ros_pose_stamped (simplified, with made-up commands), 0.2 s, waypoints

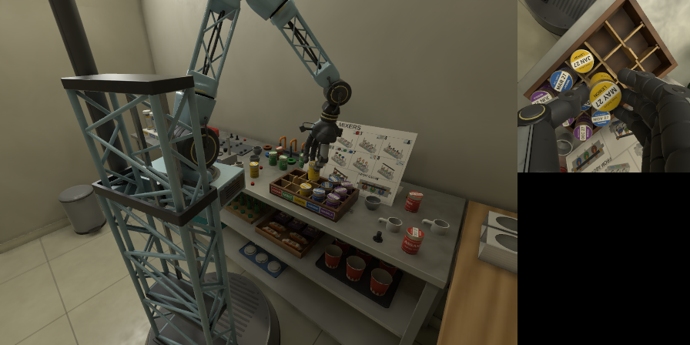R 418 -301 964, -3 18 -98, 86 51 7, 41, tips 0 -32 175, 30 27 177, 0 33 178, -30 27 177. Base. Camera -435 -510 1367, 78 43 -46, 47 -88 -3
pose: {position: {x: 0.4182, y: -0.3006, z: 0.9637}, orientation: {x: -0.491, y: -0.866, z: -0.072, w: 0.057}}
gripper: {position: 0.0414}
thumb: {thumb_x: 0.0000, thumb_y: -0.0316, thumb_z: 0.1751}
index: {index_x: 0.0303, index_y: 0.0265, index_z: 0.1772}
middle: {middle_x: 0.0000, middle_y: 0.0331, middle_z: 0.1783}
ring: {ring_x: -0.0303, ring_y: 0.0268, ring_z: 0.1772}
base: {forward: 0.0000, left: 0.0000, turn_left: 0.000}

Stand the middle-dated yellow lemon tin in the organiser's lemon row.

pose: {position: {x: 0.4193, y: -0.3010, z: 0.9431}, orientation: {x: -0.492, y: -0.866, z: -0.078, w: 0.050}}
gripper: {position: 0.0266}
thumb: {thumb_x: 0.0000, thumb_y: -0.0278, thumb_z: 0.1742}
index: {index_x: 0.0303, index_y: 0.0270, index_z: 0.1773}
middle: {middle_x: 0.0000, middle_y: 0.0267, middle_z: 0.1770}
ring: {ring_x: -0.0303, ring_y: 0.0270, ring_z: 0.1773}
